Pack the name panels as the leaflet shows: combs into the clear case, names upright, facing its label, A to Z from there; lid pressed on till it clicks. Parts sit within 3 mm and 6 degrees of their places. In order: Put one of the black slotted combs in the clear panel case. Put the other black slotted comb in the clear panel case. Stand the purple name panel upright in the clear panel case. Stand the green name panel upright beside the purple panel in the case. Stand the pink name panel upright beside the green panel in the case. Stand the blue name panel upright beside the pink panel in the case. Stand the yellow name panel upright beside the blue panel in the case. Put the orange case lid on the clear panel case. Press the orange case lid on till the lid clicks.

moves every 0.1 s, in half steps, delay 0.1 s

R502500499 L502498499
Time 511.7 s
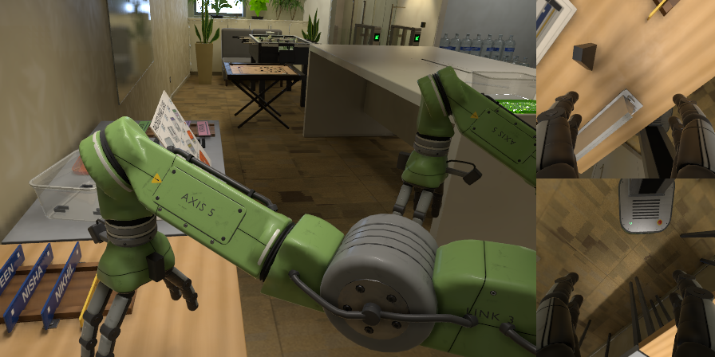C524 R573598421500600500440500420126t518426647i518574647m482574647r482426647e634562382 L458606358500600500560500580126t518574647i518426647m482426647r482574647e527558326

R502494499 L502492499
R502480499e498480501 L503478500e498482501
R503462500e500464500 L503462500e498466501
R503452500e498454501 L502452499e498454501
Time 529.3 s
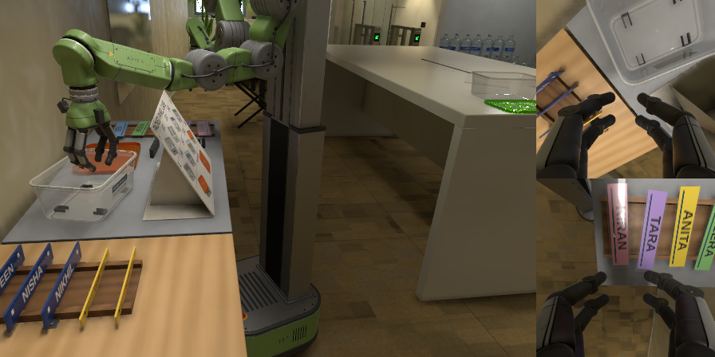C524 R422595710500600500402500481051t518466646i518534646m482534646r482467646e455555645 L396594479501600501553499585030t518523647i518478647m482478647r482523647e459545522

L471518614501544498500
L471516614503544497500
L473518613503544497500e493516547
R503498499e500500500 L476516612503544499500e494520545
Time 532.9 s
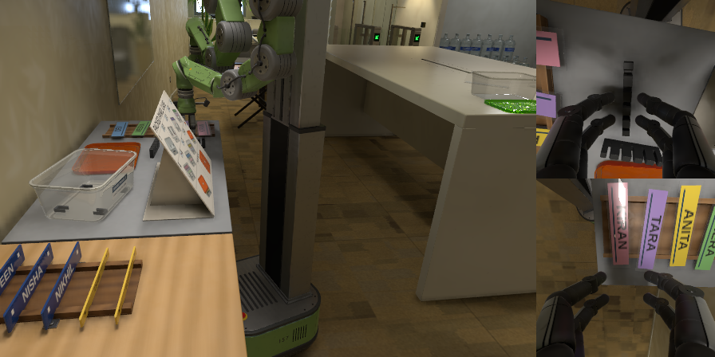C524 R422596711500600500402500481051t518466646i518534646m482534646r482467646e455555645 L423625631500600500527500404030t518523647i518478647m482478647r482523647e478564577

hold
hold
R503498497
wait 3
L502516496
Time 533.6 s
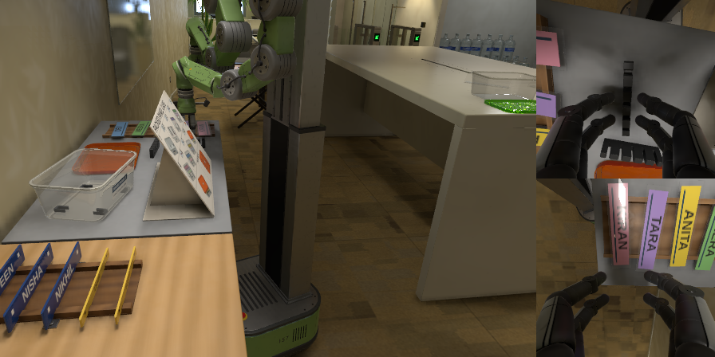C524 R422595711500600500402500481051t518466646i518534646m482534646r482467646e455555645 L423625631500600500527500404030t518523647i518478647m482478647r482523647e478564577

L500534496500502500500
L501544494
L502538496
L501524498
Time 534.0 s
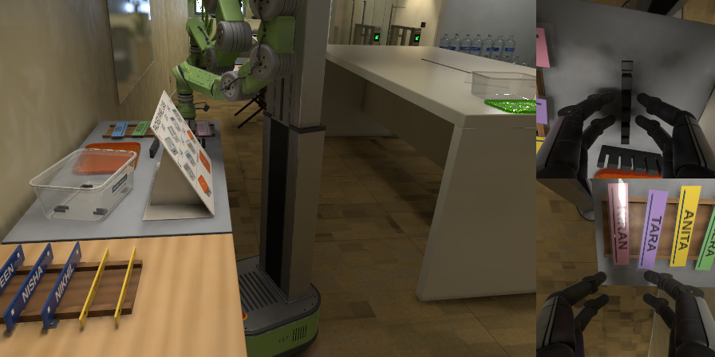C524 R422596711500600500402500481051t518466646i518534646m482534646r482467646e455555645 L423632631500600500527500404030t518523647i518478647m482478647r482523647e478566577

hold
L501500498
Lt500497500i500503500m500503500r500497500
Lt500495500i500506500m500506500r500495500
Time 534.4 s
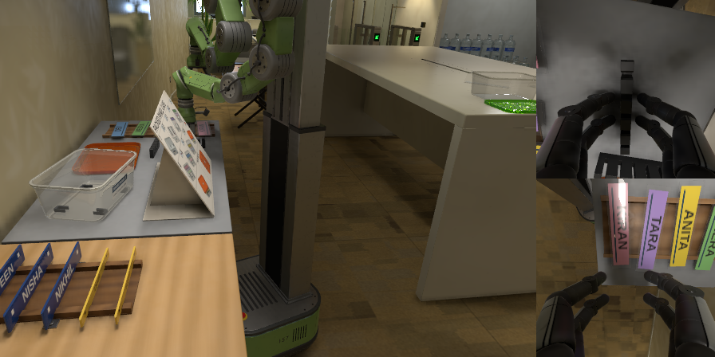C524 R422595711500600500402500481051t518466646i518534646m482534646r482467646e455555645 L423634631500600500527500404029t518523647i518478647m482478647r482523647e478566577

Lt500495500r500495500
Lt500495500i500506500m500506500r500495500
Lt500495500i500506500m500506500r500495500
Lt500495500i500506500m500506500r500495500
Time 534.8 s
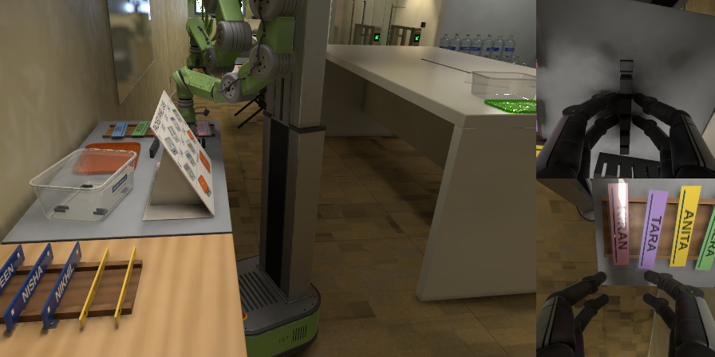C524 R422596711500600500402500481051t518466646i518534646m482534646r482467646e455555645 L423634631500600500527500404016t518517647i518484647m482484647r482517647e478566577

Lt500495500i500506500m500506500r500494500
Lt500500499i500501500m500501500r500497500
Lt500487494i500520490m500520490r500481491
Lt500474485i500537476m500537476r500464477
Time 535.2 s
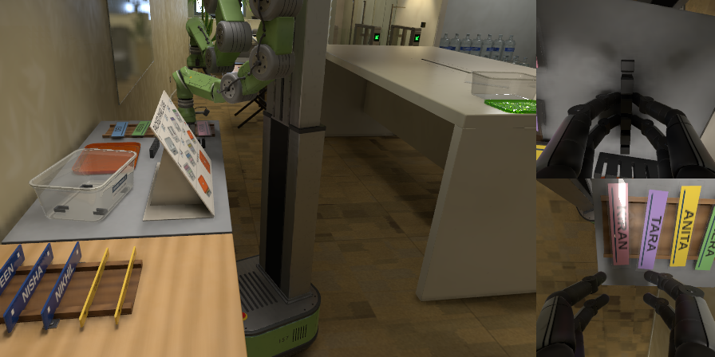C524 R422595711500600500402500481051t518466646i518534646m482534646r482467646e455555645 L423634631500600500527500404011t518514647i518487648m482487648r482514647e478566576

L503498499t500466478i500546463m500547463r500454464
L503484499i500545464r500455465
L503470499r500456466
L500454500t500468480r500456467
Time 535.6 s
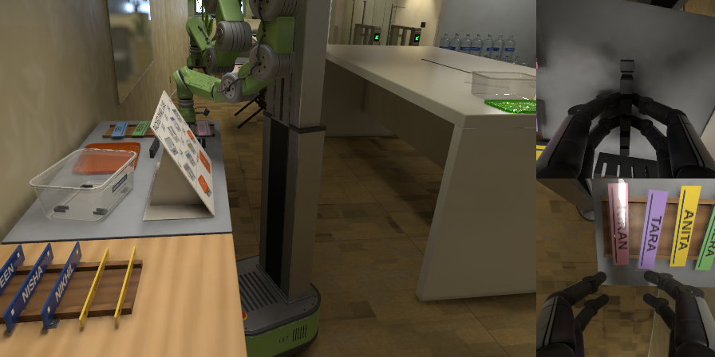C524 R422596711500600500402500481051t518466646i518534646m482534646r482467646e455555645 L423633631500600500527500404007t518512645i518489646m482489646r482512646e478566576

L500446500
L500460500
hold
L503498499
